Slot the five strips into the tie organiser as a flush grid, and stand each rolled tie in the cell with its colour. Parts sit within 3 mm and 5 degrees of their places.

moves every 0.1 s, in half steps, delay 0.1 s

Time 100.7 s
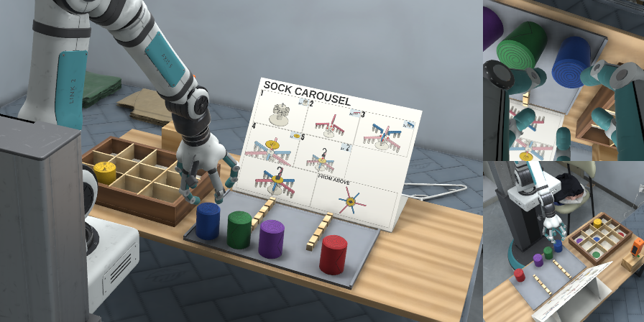C528 R494701603520594528451485586069t500458646i540487647m525534647r475534647l459487647e438570528

hold
hold
R502508498496500503500
R502520500491500509500
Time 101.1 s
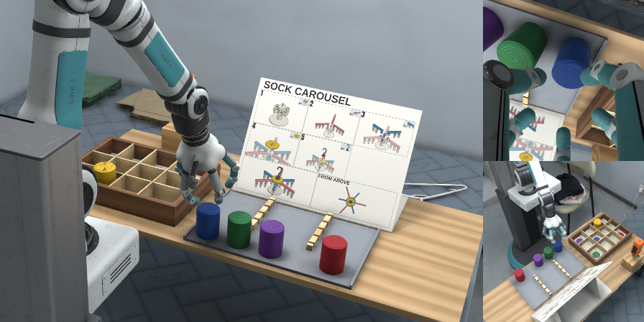C528 R494701603521594527451485586069t500458646i540487647m525534647r475534647l459487647e438570528

R502526500487500510500
R502528500487500510500
R500536500489500509500
R500544500493500505500
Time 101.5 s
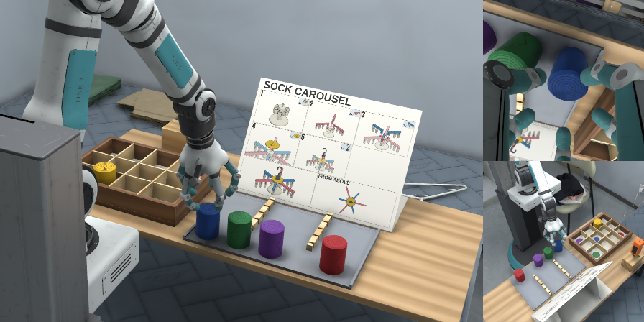C528 R494707603514597519452490587069t500458646i540487647m525534647r475534647l459487647e443572535

R500540498496500503500
R500530498
R500516498
hold
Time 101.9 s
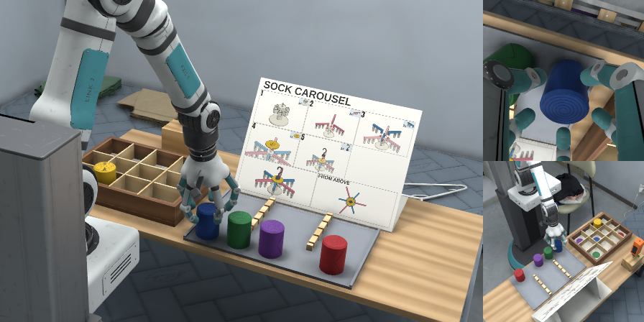C528 R494716603511598515453492588069t500458646i540487647m525534647r475534647l459487647e449575542

hold
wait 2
Rt500503500i497501500m498497500r502497500l503501500
Rt500504500i495502500m497496500r503496500l505501500
Rt500504500m497496500
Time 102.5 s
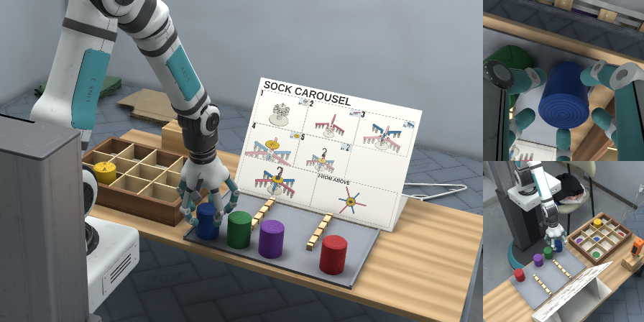C528 R494716603511598515453492588068t500458646i540487647m525534647r475534647l460487647e449575542

Rt500504500i495502500m497496500r503496500l505501500
Rt500504500i495502500m497496500r503496500l505502500
Rt500504500i495501500m497496500r503496500l505502500
Rt500504500i495501500m497496500r503496500l505502500
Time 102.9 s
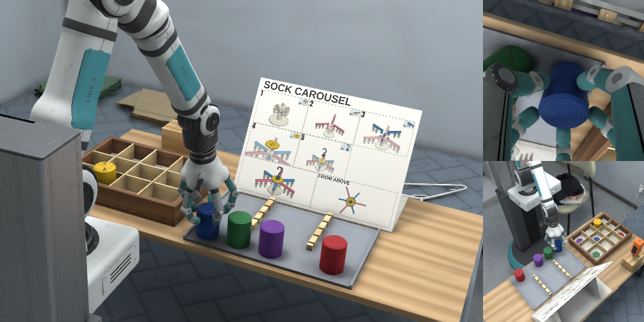C528 R494716603511598515453492588056t500463646i534489647m521529647r479529647l466489647e449575542

Rt500504500i499500500m497495500r501500500l505501500
Rt500504501m500500499l500500499
Rt500502499i495502498m497496498r503495498l505502498
Rt500505498i489504496m493492496r507491496l510503496
